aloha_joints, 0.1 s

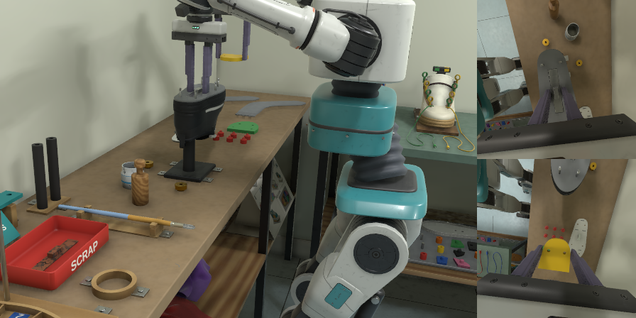R joints 111 55 -89 103 -74 105 -41, 432 -277 263, 0 0 -100, 100 1 0, 72. L joints 110 15 -96 91 110 -89 -16, 432 16 215, 0 0 -100, 100 -1 0, 30. Torso joints 345. Base. Camera -19 1282 485, 24 -91 -32, -96 -27 4
[1.928, 0.261, -1.683, 1.594, 1.914, -1.546, -0.273, 0.23, 1.939, 0.966, -1.558, 1.792, -1.289, 1.828, -0.713, 0.56, 0.345, 0.000, 0.000, 0.000]

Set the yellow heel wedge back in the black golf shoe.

[1.946, 0.259, -1.663, 1.579, 1.932, -1.572, -0.279, 0.23, 1.939, 0.967, -1.557, 1.793, -1.289, 1.829, -0.712, 0.51, 0.345, 0.000, 0.000, 0.000]
